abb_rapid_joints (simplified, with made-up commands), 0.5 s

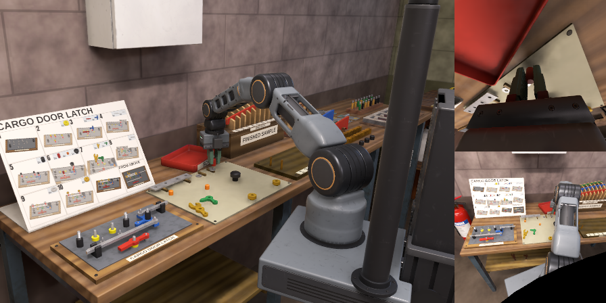R joints 33 58 60 0 63 11, 561 -329 35, 0 0 -100, -70 -71 0, 14. Torso joints 510. Base. Camera -83 941 562, 40 -86 -33, -90 -43 3
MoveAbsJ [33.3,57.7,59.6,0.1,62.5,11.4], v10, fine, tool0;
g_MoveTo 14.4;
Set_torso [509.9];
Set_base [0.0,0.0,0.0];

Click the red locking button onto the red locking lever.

MoveAbsJ [30.1,46.9,69.4,0.1,63.4,12.1], v150, fine, tool0;
g_MoveTo 0.2;
